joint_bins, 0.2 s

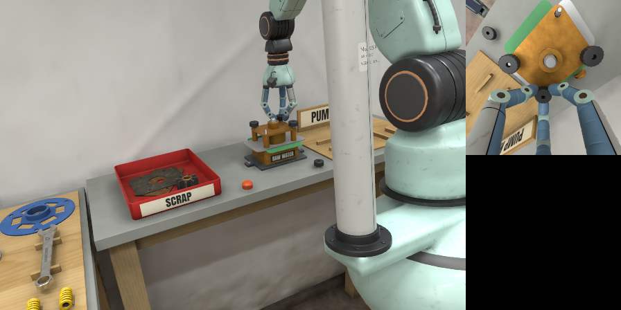R joints 0 20 107 0 46 -17, 453 -1 110, -1 0 -100, 96 29 -1, 19, tips 0 -18 146, 15 8 146, -15 9 146. Torso joints 280. Base. Camera -411 515 408, 86 -35 -38, -41 -91 -9

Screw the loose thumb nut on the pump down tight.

128 128 128 127 128 220 8 128 128 128 128 128 128 128 128 128 128 128 128 128
